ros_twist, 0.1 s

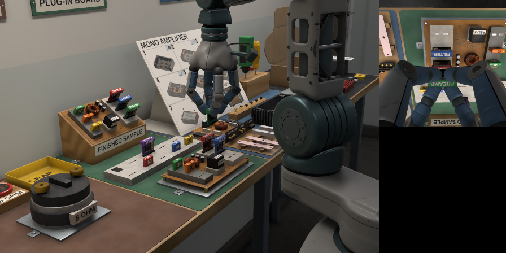R 477 -218 146, 3 1 -100, 77 63 3, 14, tips 0 -16 156, 16 0 156, 0 17 157, -17 0 157. Base. Camera 12 727 450, 46 -83 -32, -88 -48 -2

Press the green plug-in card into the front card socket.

twist: {linear: {x: -0.163, y: 0.013, z: -0.137}, angular: {x: 0.00, y: 0.00, z: 0.00}}
gripper: {position: 0.000}
thumb: {thumb_x: 0.000, thumb_y: 0.000, thumb_z: 0.000}
index: {index_x: 0.000, index_y: 0.000, index_z: 0.000}
middle: {middle_x: 0.000, middle_y: 0.000, middle_z: 0.000}
ring: {ring_x: 0.000, ring_y: 0.000, ring_z: 0.000}
cmd_vel: {linear: {x: 0.000, y: 0.000}, angular: {z: 0.00}}
